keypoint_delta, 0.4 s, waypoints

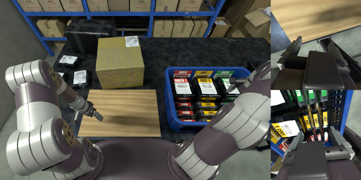R 550 603 362, -2 100 -1, 0 -1 -100, 94. L -251 718 303, 22 97 1, 89 -20 -40, 94. Base. Head 0 55. Camera 906, 0 82 57, 100 0 0

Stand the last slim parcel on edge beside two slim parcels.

done
